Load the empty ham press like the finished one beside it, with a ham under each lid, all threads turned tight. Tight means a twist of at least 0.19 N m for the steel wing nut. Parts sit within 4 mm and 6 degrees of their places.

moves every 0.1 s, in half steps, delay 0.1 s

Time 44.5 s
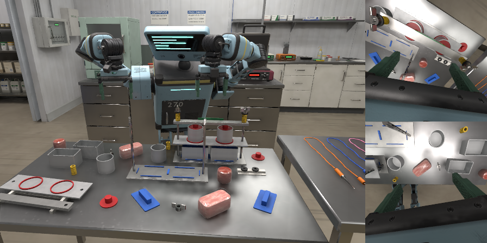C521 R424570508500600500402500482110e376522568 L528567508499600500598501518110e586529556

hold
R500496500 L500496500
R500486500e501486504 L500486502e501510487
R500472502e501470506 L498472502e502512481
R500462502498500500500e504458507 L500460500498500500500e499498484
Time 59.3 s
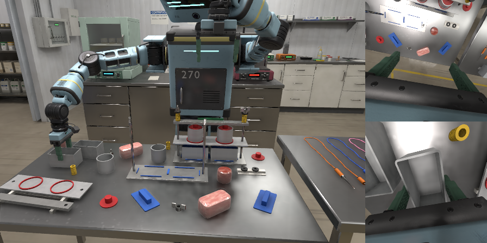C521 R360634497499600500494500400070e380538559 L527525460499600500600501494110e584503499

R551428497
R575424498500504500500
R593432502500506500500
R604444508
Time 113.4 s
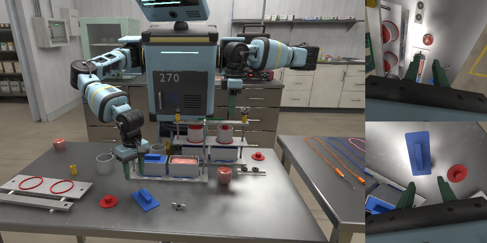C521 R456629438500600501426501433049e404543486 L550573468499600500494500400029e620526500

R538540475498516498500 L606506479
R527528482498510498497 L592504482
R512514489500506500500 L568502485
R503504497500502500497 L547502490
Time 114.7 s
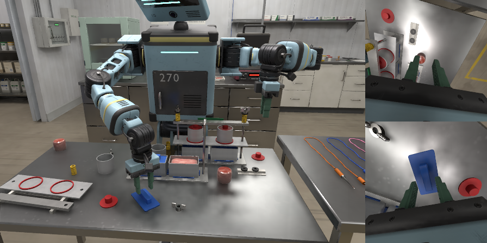C521 R462637434500600500420500440040e413550485 L574574464499600500494500400029e630528515

R500534500
R500524500
R500510498
R500504500
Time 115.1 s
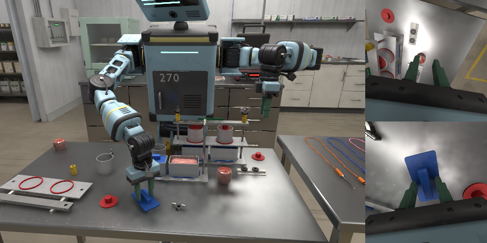C521 R462644434500600500420500440040e416555485 L574574464499600500494500400029e630528515

hold
R500500500500500500460
R500500500
hold
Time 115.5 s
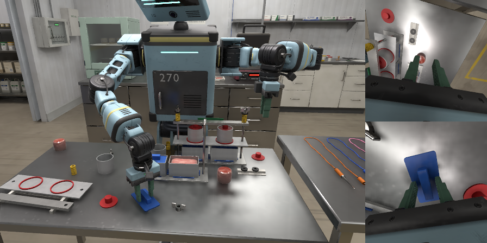C521 R462645434500600500420500440036e416555486 L574574464499600500494500400029e630528515

hold
hold
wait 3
R500474500e495478495
R503448503500498500500e484460491
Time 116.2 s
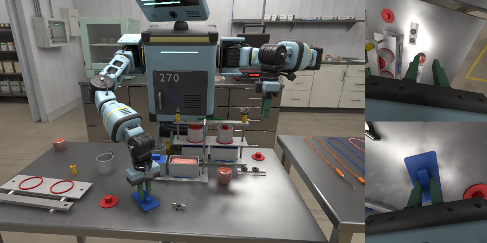C521 R462645434500600500420500440017e416555486 L574574464499600500494500400029e630528515

R514430509500492500500
R526434523502484500500
R544432531500472500500
R559438544500462500500
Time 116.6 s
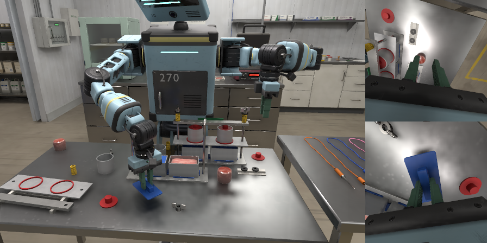C521 R465632437500600499424500435017e412546484 L574574464499600500494500400029e630528515

R569444554500458500500
R572448558502456500500e526466490
R571462564502458502500e533472491
R568474569500458500500e533482493
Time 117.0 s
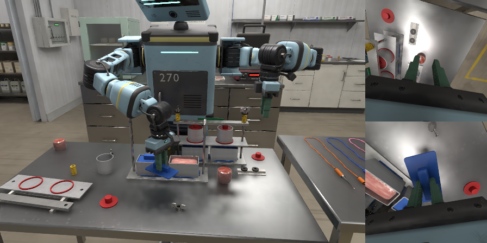C521 R479619448501600499447500415017e415538482 L574574464499600500494500400029e630528515

R559492575500460500500e530494496
R552504577502462500500e530502496
R541520573502466500500e528510498
R531528565500470500500
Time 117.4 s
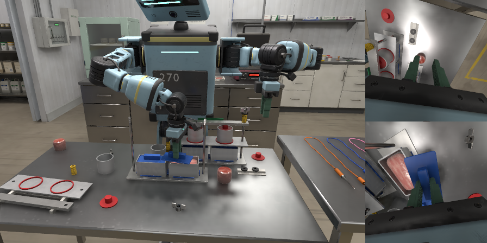C521 R493617464500600500475500403017e422536481 L574574464499600500494500400029e630528515

R523524548500476500500
R514522534502484500500
R506512519
R501504506500498500500
